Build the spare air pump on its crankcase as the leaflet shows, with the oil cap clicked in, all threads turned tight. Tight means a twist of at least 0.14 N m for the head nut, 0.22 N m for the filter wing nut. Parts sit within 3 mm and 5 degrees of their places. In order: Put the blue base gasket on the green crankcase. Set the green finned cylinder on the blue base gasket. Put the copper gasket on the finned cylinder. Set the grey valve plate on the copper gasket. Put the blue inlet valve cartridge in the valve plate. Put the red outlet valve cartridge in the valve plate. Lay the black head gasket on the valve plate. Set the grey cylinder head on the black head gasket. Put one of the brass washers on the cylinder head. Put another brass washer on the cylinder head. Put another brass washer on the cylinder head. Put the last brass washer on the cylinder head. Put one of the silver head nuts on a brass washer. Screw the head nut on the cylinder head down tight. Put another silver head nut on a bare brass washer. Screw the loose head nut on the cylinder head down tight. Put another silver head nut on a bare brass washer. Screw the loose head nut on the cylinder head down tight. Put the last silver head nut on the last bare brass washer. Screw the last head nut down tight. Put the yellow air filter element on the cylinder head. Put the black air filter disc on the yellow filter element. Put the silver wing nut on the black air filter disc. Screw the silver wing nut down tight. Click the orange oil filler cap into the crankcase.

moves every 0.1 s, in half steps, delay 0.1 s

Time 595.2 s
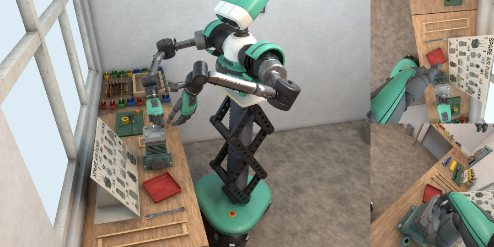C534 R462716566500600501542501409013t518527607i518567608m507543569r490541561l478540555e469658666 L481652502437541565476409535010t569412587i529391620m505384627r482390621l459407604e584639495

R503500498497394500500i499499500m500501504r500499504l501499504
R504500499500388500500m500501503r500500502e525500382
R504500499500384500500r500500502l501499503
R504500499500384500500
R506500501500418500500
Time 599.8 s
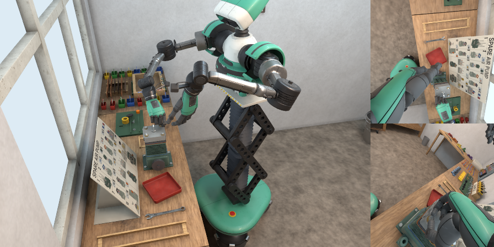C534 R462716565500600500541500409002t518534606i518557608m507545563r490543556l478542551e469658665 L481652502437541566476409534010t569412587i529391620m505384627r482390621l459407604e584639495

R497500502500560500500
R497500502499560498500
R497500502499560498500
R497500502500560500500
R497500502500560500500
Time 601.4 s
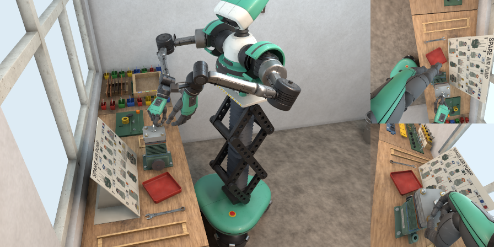C534 R462716566499600501453500412003t519534606i518558608m507545563r490543556l478542551e467649671 L481652502437541566476409534010t569412587i529391620m505384627r482390621l459407604e584639495

R500502500499424498500t500497501i500502500
R502500499497424500500t500496500i500502500
R503498498497426500500i500503499
R503498498499426498500i499503499e505546479
R502498499499416498500
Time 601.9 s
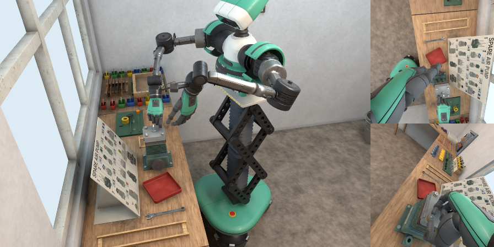C534 R462716566499600500517501402009t519529606i518562608m507545563r490543556l478542551e468653669 L481652502437541565476409534010t569412587i529391620m505384627r482390621l459407604e584639495

R502500499500406500500t499501500i499502500m500499505r500498503l500499504
R502500499500396500500i500501500m500498507r500497504l500499503
R503502498500388500500m500498508r500499505l501498506
R504500499500384500500m499500506r500499503l501499503
R504500499500384500500m499501504l500500503
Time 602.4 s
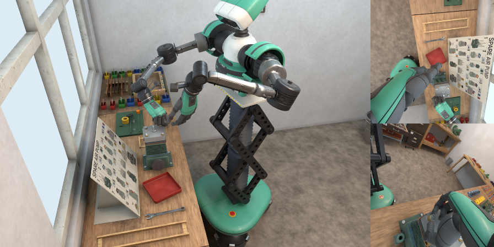C534 R462717565500600499589500455009t518530606i518565608m507543571r490541561l478540556e473659644 L481652502437541565476409535010t569412587i529391620m505384627r482390621l459407604e584639495

R506498501500410500500r500500502l500500502
R503498500501454502500r500500502
Ri500499500m500500501r500500502
Rr500500502l501500501
Rr500500502
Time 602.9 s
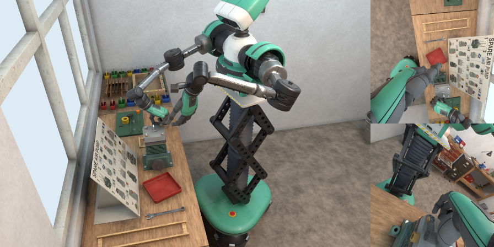C534 R463716565501600499600499505009t518530606i518565608m506543574r490540564l478540558e481657629 L481652502437541566476409534010t569412587i529391620m505384627r482390621l459407604e584639495

Rr500500502
Rt500503500i500497500l500499501
Rt500505500i501495500
R501498502500502500500i501495500
R500498503500506500500t500499500i501494500
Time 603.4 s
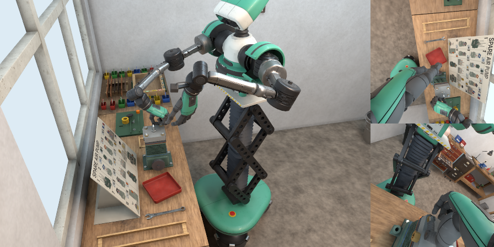C534 R463716565500600500600500505006t518532607i518562608m506543574r490540566l478539560e481657629 L481652502437541566476409534010t569412587i529391620m505384627r482390621l459407604e584639495

R500500500500514500500t500498500i500494500e489496515
R500500500500528500500i500497500
R498498501500546500500t500503498i500497497m500500499r500500499l501501499
R496500501500570500500t501508496i502493495m500500497r500500497l501500497
R494500502500590500500t501511495i502491494e460508611
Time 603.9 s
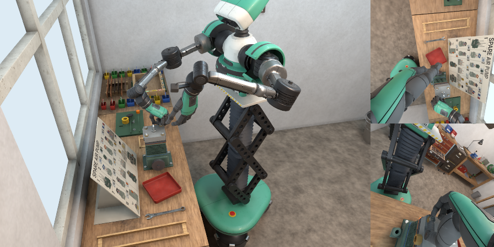C534 R463716565500600500598500478003t518532606i518557608m506543573r490540565l479539559e474659642 L481652502437541566476409534010t569412587i529391620m505384627r482390621l459407604e584639495

R494500502500600500500m500500497r500500497l501500497
R495498503498602501500t500510496i501489494m500500497r500500497l501501497
R495500503498600501500m500500497
R495500503497596500500m500500497r500500497l500500498e488474574
R495500503497590500500i503488493m500500497r500501497l500500498
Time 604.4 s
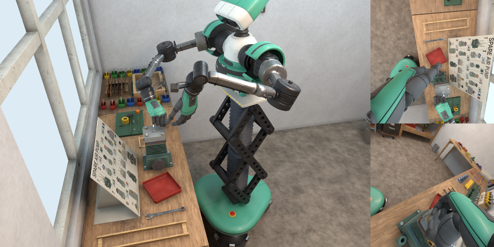C534 R462716565499600501551501414002t518534606i518558608m506544569r490540561l479540555e469658664 L481652502437541566476409534010t569412587i529391620m505384627r482390621l459407604e584639495

R495500503499584498500
R498500504500580500500m500500497r500501498l500501498e499488523
R500500503500580500500e505530514
R500500503498580501500t502509495m500501498r500501498e509556506
R497500502498564501500
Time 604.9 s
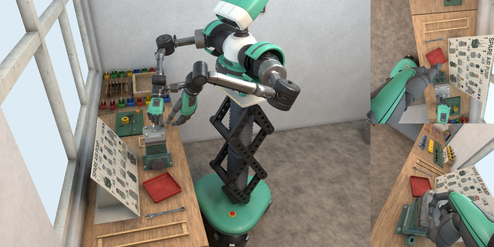C534 R462716566500600501470501405000t515535606i526556608m506544564r490541558l479540552e468658673 L481652502437541566476409534010t569412587i529391620m505384627r482390621l459407604e584639495

R497500502498540501500t505509495m500501499l500501499
R496498501501518502500i495489492r499501499
R497500500501506502500t504506497i494491494
Rt503505497i495492495r499501499
R498500504500500500500t502506496i500492495
